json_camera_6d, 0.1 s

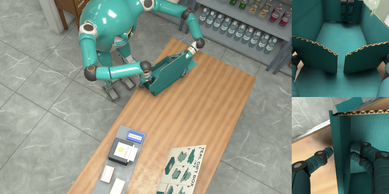R 7 -84 1761, 5 37 93, 77 -60 20, 30, tips 0 -22 145, 12 25 147, -12 25 147. L 189 -199 1826, -72 69 2, -65 -69 32, 126, tips 0 86 139, 12 -84 140, -12 -82 141. Base. Camera 1572, 4 -44 -89
{"right": {"position": [0.007, -0.084, 1.761], "rotation": [-0.635, -0.706, 0.313, 0.771, -0.603, 0.203], "gripper": 0.030, "thumb": [0.000, -0.022, 0.145], "index": [0.012, 0.025, 0.147], "middle": [-0.012, 0.025, 0.147]}, "left": {"position": [0.189, -0.199, 1.826], "rotation": [-0.236, -0.215, -0.948, -0.648, -0.692, 0.318], "gripper": 0.126, "thumb": [0.000, 0.086, 0.139], "index": [0.012, -0.084, 0.140], "middle": [-0.012, -0.082, 0.141]}, "base": [0.000, 0.000, 0.000]}

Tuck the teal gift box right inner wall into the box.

{"right": {"position": [0.007, -0.084, 1.761], "rotation": [-0.635, -0.706, 0.314, 0.771, -0.603, 0.203], "gripper": 0.025, "thumb": [0.000, -0.017, 0.146], "index": [0.012, 0.024, 0.147], "middle": [-0.012, 0.024, 0.147]}, "left": {"position": [0.189, -0.199, 1.827], "rotation": [-0.237, -0.214, -0.948, -0.649, -0.692, 0.318], "gripper": 0.126, "thumb": [0.000, 0.082, 0.141], "index": [0.012, -0.083, 0.140], "middle": [-0.012, -0.078, 0.143]}, "base": [0.000, 0.000, 0.000]}
